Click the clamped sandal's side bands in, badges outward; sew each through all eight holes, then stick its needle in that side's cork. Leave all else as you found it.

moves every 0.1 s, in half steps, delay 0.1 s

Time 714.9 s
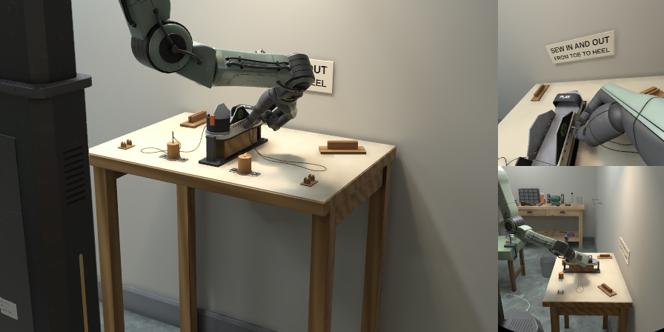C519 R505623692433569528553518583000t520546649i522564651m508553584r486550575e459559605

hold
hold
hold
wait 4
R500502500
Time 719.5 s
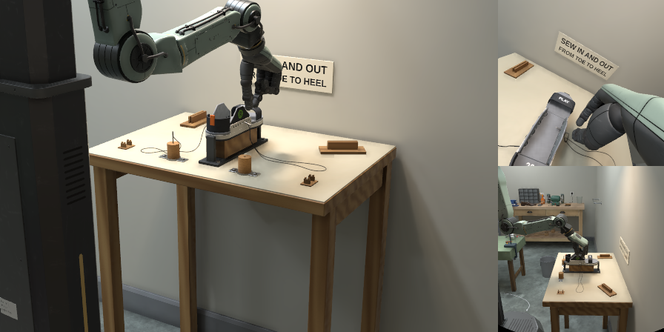C519 R505609692490600501559505581000t519542649i521570650m508553590r487548580e442563599

R474484513484498471500
R476484514487498470500
R477486513489498474500
R487492507493500484500
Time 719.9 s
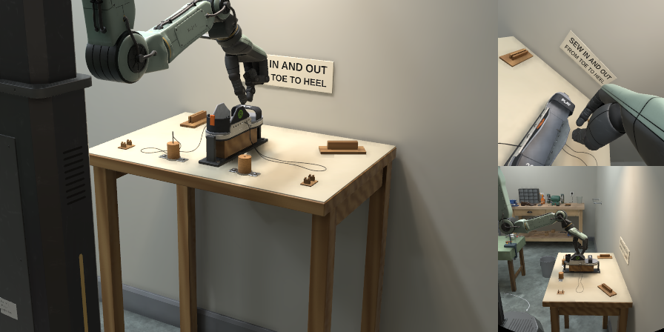C519 R501605695514599491558500581000t519542649i521570650m508553590r487548580e438564599

R496498503
hold
hold
hold
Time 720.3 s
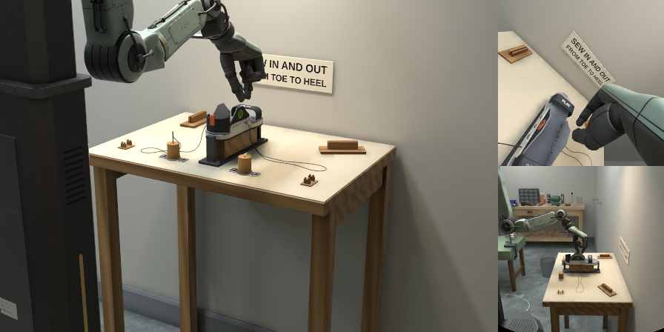C519 R500605695518598488558499581000t519542649i521570650m508553590r487548580e437564599

hold
hold
R479506509499500497500i500499500
R463514518497500494500
R470530513497500494500
